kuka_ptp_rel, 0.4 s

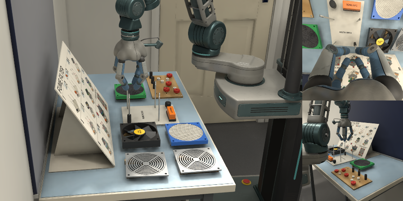R joints 28 -66 18 95 0 67 -13, 518 166 154, 0 0 -100, 63 77 0, 28, tips 0 -24 157, 24 0 158, 0 24 158, -24 0 158. Torso joints 548. Base. Camera 565 1417 696, -8 -90 -44, -100 9 1

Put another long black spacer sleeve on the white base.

PTP_REL {A1 10.26, A2 -4.05, A3 -10.39, A4 13.81, A5 0.72, A6 -3.03, A7 -3.76}
GRIP(28.2)
